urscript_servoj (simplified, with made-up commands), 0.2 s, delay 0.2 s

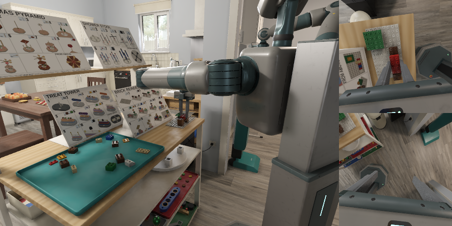R joints -15 130 20 119 125 -73 36, 460 -390 305, 0 0 -100, 0 -100 0, 128. L joints 85 22 -92 91 85 -86 16, 633 70 58, 0 0 -100, -80 -60 0, 31. Torso joints 685. Base. Camera -431 671 458, 87 -40 -30, -42 -91 -1
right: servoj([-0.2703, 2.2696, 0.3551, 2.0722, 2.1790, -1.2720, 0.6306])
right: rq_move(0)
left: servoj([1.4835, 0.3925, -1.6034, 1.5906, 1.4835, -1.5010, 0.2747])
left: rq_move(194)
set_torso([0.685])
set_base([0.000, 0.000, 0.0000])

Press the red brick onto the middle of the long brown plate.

left: servoj([1.4803, 0.4006, -1.6047, 1.5995, 1.4805, -1.4987, 0.2759])
left: rq_move(255)
set_base([0.000, 0.000, -0.0003])
